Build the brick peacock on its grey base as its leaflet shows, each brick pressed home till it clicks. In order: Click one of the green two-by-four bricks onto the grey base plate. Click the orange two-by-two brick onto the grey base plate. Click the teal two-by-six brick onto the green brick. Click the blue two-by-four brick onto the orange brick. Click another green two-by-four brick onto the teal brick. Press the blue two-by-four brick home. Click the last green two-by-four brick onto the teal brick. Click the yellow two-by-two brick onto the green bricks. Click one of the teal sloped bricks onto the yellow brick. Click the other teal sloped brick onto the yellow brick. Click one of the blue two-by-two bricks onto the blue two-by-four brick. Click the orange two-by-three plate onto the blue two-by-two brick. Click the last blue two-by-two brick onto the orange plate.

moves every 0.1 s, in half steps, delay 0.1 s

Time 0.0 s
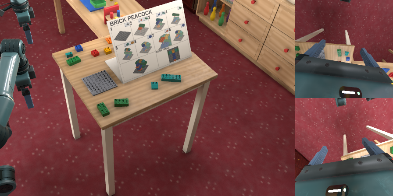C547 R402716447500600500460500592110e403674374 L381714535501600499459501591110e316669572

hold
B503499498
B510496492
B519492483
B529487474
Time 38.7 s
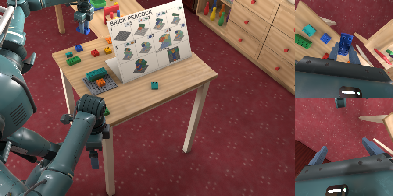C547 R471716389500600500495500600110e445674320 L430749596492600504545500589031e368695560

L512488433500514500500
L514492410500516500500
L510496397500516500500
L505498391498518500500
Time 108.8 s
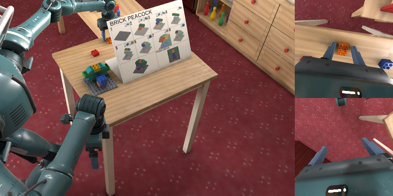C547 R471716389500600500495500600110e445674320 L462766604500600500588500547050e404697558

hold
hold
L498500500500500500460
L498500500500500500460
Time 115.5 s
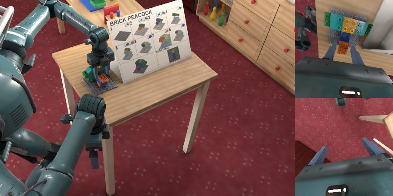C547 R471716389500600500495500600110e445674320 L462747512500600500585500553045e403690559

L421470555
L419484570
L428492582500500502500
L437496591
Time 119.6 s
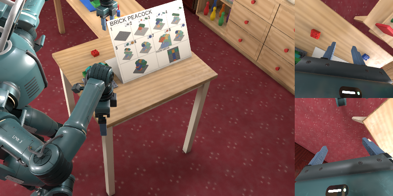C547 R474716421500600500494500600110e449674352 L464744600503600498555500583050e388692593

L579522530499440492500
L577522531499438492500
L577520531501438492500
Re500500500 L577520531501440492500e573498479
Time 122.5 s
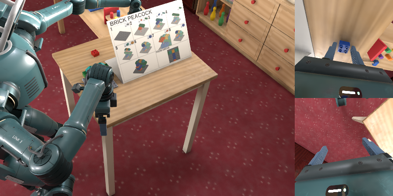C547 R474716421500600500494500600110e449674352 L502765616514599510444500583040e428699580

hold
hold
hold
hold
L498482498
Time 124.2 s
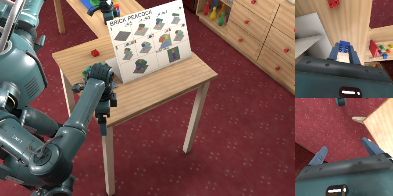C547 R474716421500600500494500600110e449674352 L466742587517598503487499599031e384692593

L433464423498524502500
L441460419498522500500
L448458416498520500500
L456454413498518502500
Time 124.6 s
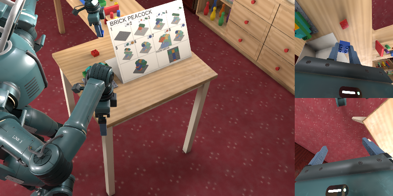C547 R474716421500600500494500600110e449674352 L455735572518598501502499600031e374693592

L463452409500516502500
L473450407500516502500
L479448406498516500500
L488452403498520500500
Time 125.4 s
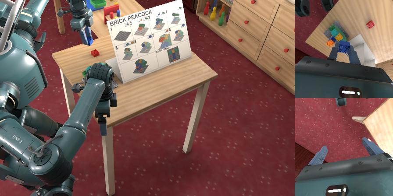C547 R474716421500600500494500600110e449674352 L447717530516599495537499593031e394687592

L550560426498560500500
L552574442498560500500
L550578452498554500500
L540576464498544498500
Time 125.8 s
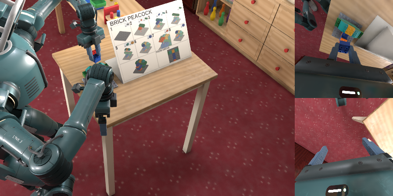C547 R474716421500600500494500600110e449674352 L457730516511599489572500570031e412685587

L530568474498532498500e530516486
L518550487500518498500e517512493
L509532496500508500500
L502518500
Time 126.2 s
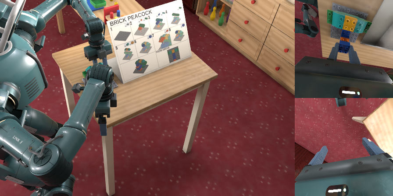C547 R474716421500600500494500600110e449674352 L462742512510599486584499554031e420689584

hold
hold
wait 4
L502502498
L502506498
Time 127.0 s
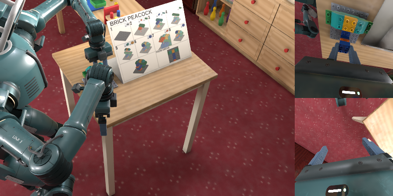C547 R474716421500600500494500600110e449674352 L462744512509599486584500554031e420690584

L502508498
L500510500
L500510500
L500510500
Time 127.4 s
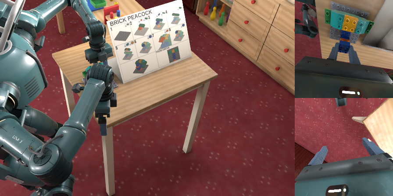C547 R474716421500600500494500600110e449674352 L462745511509599486584500554031e420691584

L498512500
L496516503
L497518505
L495522505
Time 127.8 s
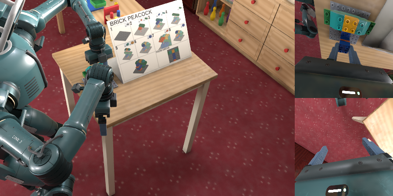C547 R474716421500600500494500600110e449674352 L462747511510598485584499554031e420692584

hold
hold
hold
L495522507502500502500
L495526507
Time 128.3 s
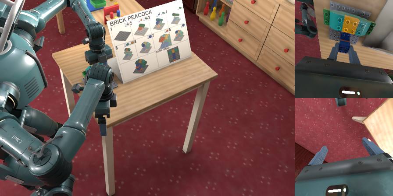C547 R474717421500600500494500600110e449674352 L462747511510598485584499554031e419692585

hold
hold
hold
L496512503
L500500500503500504514
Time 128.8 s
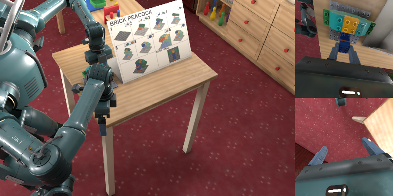C547 R474716421500600500494500600110e449674352 L462747511511598485585499553031e419692585

L500496500
hold
hold
hold
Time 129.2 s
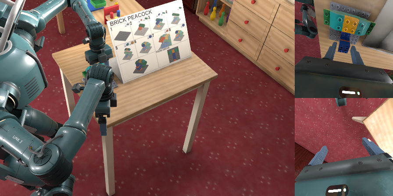C547 R474716421500600500494500600110e449674352 L462747511509599486585500553045e420692584

hold
L500482500
L500462500500500500540
L500438500500500500540
L496422501500500500540
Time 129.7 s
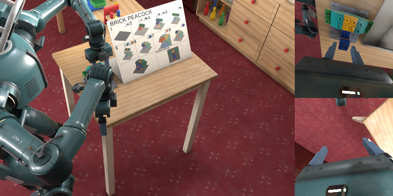C547 R474716421500600500494500600110e449674352 L462743511510599486585500553050e420690584

L483414505500500500540e490466502
L468418512500500500532e475466509
L457434518
L455456520
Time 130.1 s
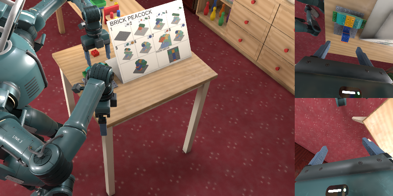C547 R474716421500600500494500600110e449674352 L459726513510598486584499554086e418684585

L464472517
L475484511
L487492504
L496498501
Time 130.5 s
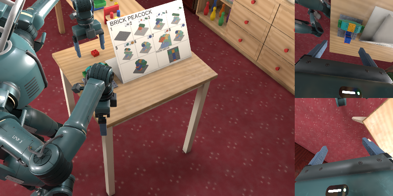C547 R474716421500600500494500600110e449674352 L451718516510598486584499554100e411683588

hold
hold
hold
hold
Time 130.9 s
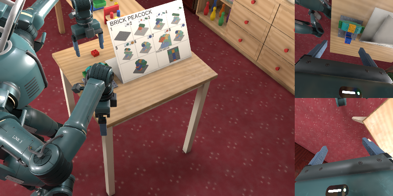C547 R474716421500600500494500600110e449674352 L451718516510598486584500554100e411683588

hold
hold
hold
hold
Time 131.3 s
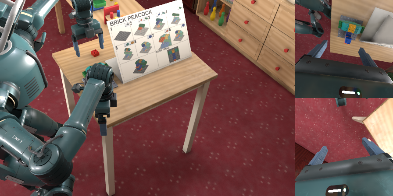C547 R474716421500600500494500600110e449674352 L451718516510598486584500554100e411683588

done
